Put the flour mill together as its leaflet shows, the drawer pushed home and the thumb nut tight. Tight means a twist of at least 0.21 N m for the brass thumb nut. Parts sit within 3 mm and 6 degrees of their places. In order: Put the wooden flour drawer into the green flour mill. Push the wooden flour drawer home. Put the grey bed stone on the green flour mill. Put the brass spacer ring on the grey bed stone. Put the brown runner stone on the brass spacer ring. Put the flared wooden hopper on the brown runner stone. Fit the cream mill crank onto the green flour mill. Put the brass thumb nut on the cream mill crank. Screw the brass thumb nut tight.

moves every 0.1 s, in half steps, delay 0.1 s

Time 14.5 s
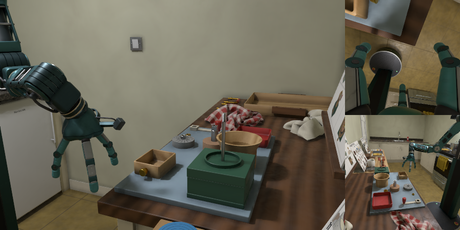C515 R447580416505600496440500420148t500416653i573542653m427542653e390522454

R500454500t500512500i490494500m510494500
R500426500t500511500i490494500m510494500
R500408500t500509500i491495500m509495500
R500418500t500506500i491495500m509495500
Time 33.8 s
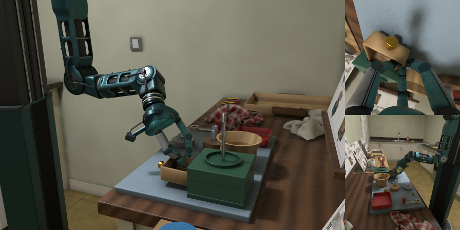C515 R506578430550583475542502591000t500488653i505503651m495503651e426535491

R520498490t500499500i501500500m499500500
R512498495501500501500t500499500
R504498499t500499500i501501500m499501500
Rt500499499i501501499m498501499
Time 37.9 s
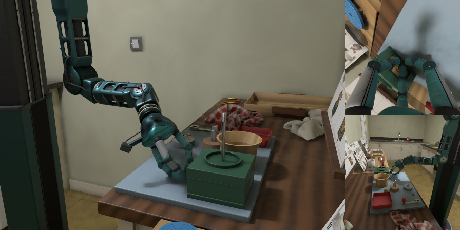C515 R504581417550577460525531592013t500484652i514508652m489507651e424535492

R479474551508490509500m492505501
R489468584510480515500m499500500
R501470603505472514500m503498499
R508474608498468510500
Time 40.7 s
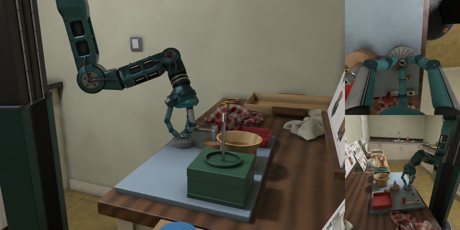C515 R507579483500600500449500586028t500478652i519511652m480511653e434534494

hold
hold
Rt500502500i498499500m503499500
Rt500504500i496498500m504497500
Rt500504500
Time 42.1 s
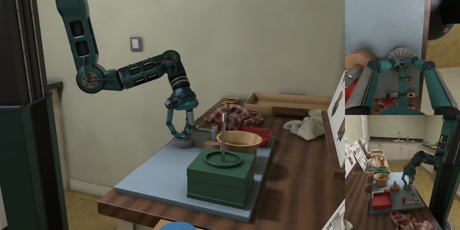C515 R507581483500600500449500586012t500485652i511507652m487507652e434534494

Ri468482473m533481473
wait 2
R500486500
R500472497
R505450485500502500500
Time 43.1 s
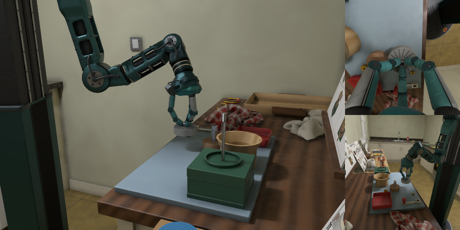C515 R509566475500600500454500589011t500486652i512507652m488507652e439533493

R524432412500518500500m533483474
R522434413499520501500m533483474
R522434413499522501500m533483474
R522434411497522500500m533483474
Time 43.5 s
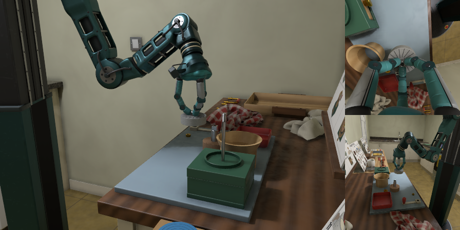C515 R515552456500600501467499594011t500486652i512507652m488507652e452529487

R523438408499522499500m533483474
R524440407500522500500m533483474
R524440407500522500500m533483474
R524442407499520501500m533483474
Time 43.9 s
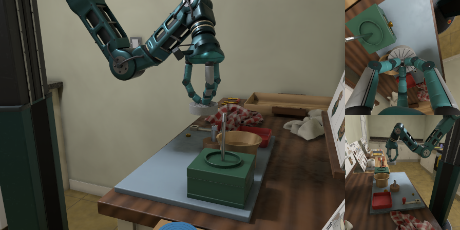C515 R520539436500600501483499599011t500486652i512507652m488507652e466521476

R524448407497518500500m533483474
R525456405499516499500m533483474
R524468409499514499500i468482473m533483474
R517492432499510499500i468482473m533484474
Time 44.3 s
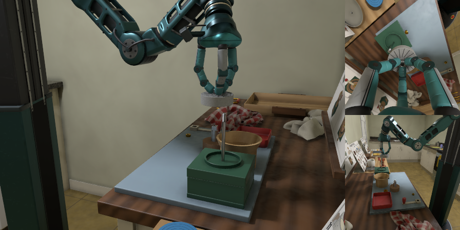C515 R525529416499600501496499600011t500486652i512507652m488507652e476509463

R510512459i468482473m533484474
R502514485i468482473m533484474
R501504499i467482473m533484474
Ri467482473m533484474
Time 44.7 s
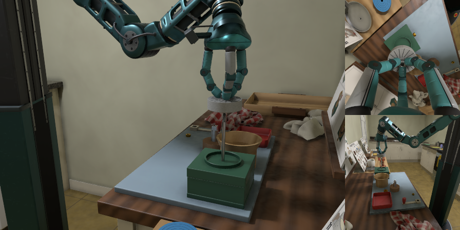C515 R527530408500600501499499600011t500486652i512507652m488507652e478504457

R500498503i467482473m534484474
Ri467482473m534484474
Ri467482473m534484474
R500502500499500501500i467482473m534484474
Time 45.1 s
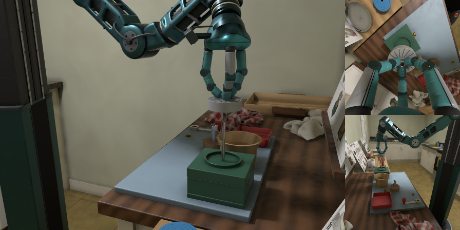C515 R527530408500600500499500600011t500486652i512507652m488507652e478504457

R500508503497502503500i467483473m534484474
R501512504496502501500i467483473m534485474
R500510503497500500500i467483473m534485474
R499508501i467483473m534485474
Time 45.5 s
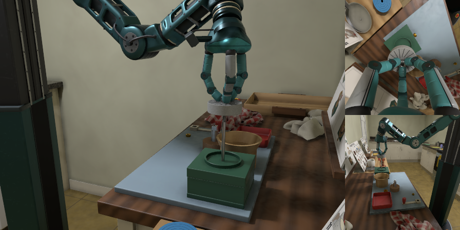C515 R528533409499600498500502600011t500486652i512507652m488507652e478505459

R499508499i467483473m534485474
R500508500i467483473m534485474
Rt501526484i467483473m534485474
Rt501526484i467483473m534485474
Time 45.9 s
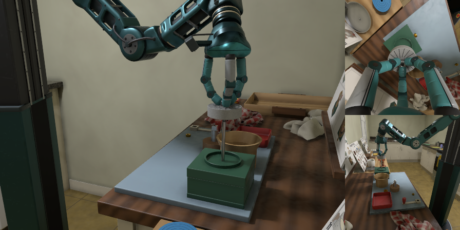C515 R527535409499600498499502600011t500486652i512507652m488507652e477506459

Rt501526484i467483473m534485474
Rt501526484i467483473m534485474
Rt501526484i467483473m534485474
R499500499t501526484i467483473m534485474
R500516500t501525484i467483473m534485474
R499534501t501525484i467483473m534485474
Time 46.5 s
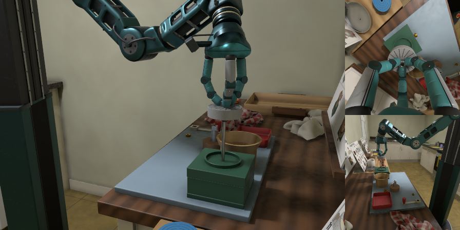C515 R528535408499600498499502600011t500486652i512507652m488507652e477506459

R500552503t501525484i467483473m534485474
R500562500t501525484i467483473m534486474
R500566500t501525484i467483473m534486474
R500564500t501525484i467483473m534486474
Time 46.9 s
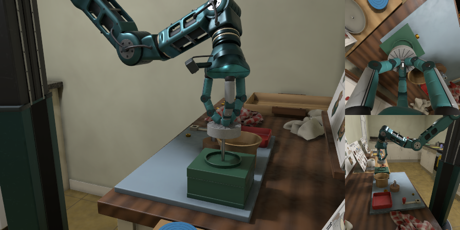C515 R528547409499600498499502600011t500486652i512507652m488507652e475509461

R499562501t501525484i467483472m534486474
R499556501t501520489i473486481m527488482
R499540501t500507497i490495495m510496495
R500522500t500499500i501500500m499500500
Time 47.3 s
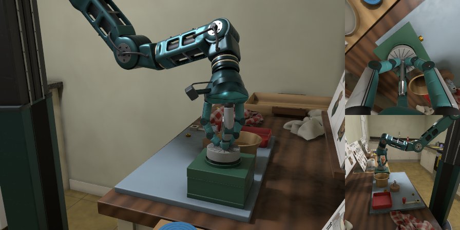C515 R527560409499600498499502600011t500486652i512507652m488507652e472512462

R500508500t500499500
Rt500499499i501501499m499501499
Rt500499499i501501499m499501499
Rt500496500i505503500m496502500
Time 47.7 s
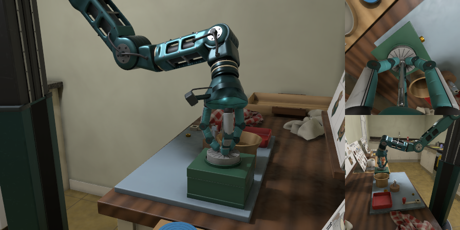C515 R527562409499600498499502600016t500483652i514508652m486508652e472512462

Rt500495500m495503500
R500492500m494503501
R500480500m495503501
R500470500m499501500
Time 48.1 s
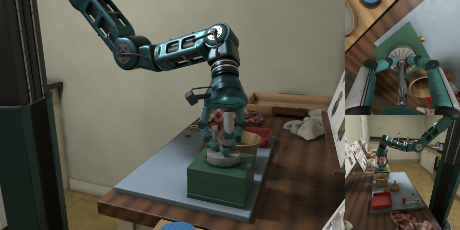C515 R527561409499600498499502600027t500478652i518510652m481511652e472512462

R500466500m501500500
R500474500
hold
R499498501
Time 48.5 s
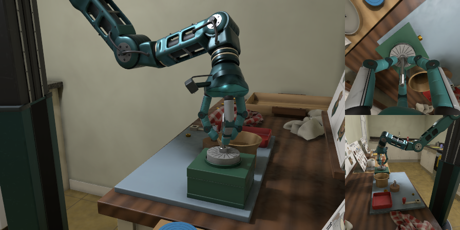C515 R527555409499600498499502600027t500478652i518511652m481511652e473511462

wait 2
Rt500495502i505503502m496502502
Rt500478506i520511506m481511506
Rt500457505i539522504m462522504
Rt500449499i546527499m454527499
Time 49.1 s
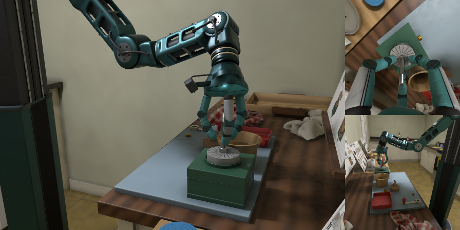C515 R527555409499600498499502600040t500471655i524514655m476514655e473511462

Rt500461495i536521495m463521495
Rt500479495
Rt500491497
hold
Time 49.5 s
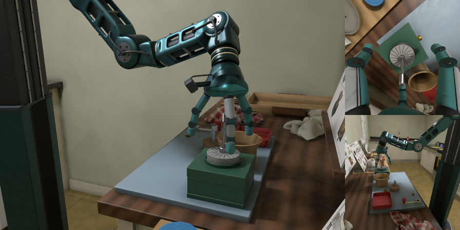C515 R527555409499600498499502600146t500418654i570540654m429541654e473511462

hold
R501480501t500511500i497498499m504498499
R500458500t500515500i492495499m509495499
R501428499i491495500m509495500
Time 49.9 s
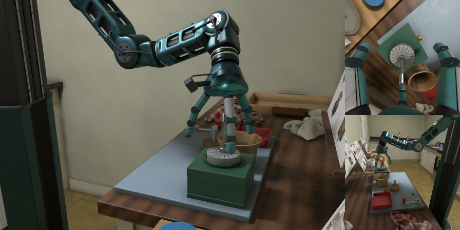C515 R527554409499600498500502600148t500418653i571541653m428541653e473511462

R500412503t500507500i490494500m509495500
R497424518496496490500t500504500i490494500m510494500
R492452536493492480500t500504500i490494500m510494500
R488484553490488474500t500505500i490494500m509495500
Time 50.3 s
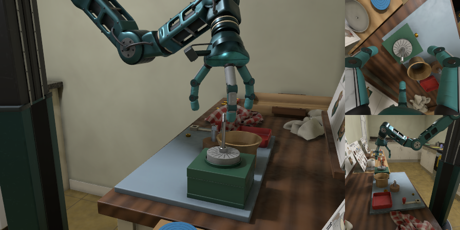C515 R527538410502600497498503600120t500432653i559534653m440534653e475509461

R488506564488486471500t500506500i490494500m510494500
R487520567486484469500t500507500i490494500m510494500
R486524566485484471500t500508500i490494500m510494500
R486526569485480474500t500508500i490494497m510494498
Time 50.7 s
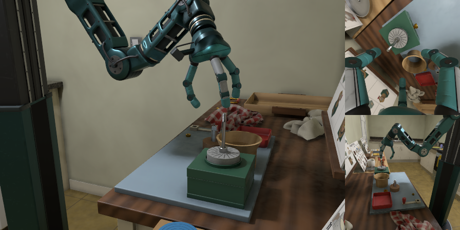C515 R526537422524596489490514599097t500439653i547527653m452527653e463522472

R487528570485478474500t500508500i490494493m510494494
R487530573482478476500t500508500i490494488m510494489
R486532574480476480500t500510499i489494487m511494486
R487534579478474485500t500512494i490494491m510494490
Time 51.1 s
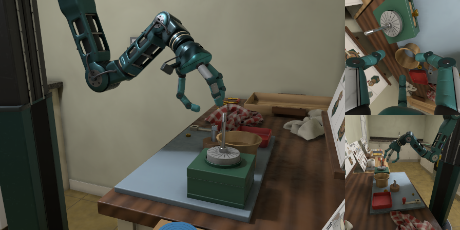C515 R523543437544588482480529594070t500449653i533519646m466520647e443532485

R486536584478472487500t500512489i491495495m510494494
R486540587479472495500t500511486i493496498
R486542587480470502500t500511489m505497499
R489542587482470510500t500509494i498499500
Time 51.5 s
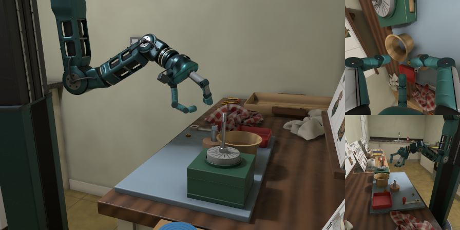C515 R520550454555581478465545582042t500464642i522513637m477513637e422535493

R488542586486470518500t500507498
R489540582490472522500t500505500
R490540576494474527500t500495503i497498499m503498499
R493536570497476530500t500502500i499500500m500500501
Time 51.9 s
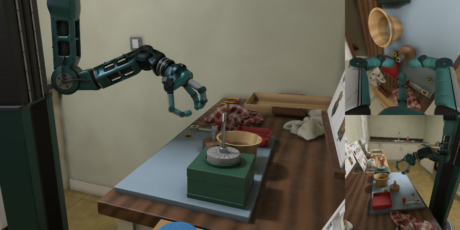C515 R517559473550584480444549567032t500474636i520512637m480512636e414534493

R493534568501476531500m499500500
R493534565505478533500
R493534562507480532500
R495534558508482533500t500501500
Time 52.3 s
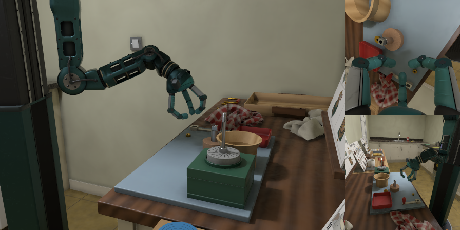C515 R515566487533593487424535555030t500476636i519511636m480512636e420535492

R495534555509484535500
R497534554511486533500
R497536548511488530500
R498538531510492523500
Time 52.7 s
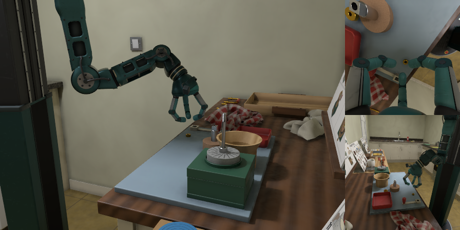C515 R513574500511599495412512546030t500476636i519511636m480512636e429534495

R498534513506496513500
R498522504
hold
hold
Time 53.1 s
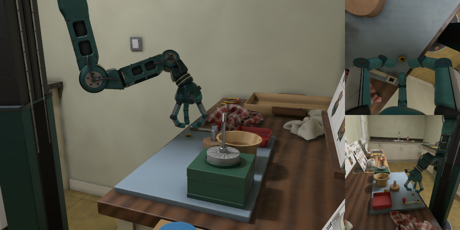C515 R513581504499600500410500543030t500477636i519511636m480512636e434534496

hold
R501514499
R501528499
R501536499
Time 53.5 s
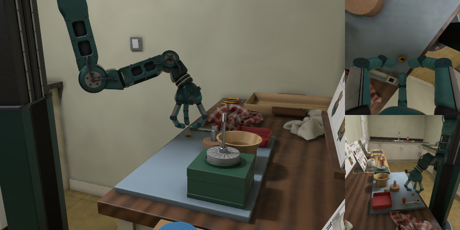C515 R513582504500600500410500543030t500477636i519511636m480512636e434534496

R501534499
R500528500
R500520500
R500510500
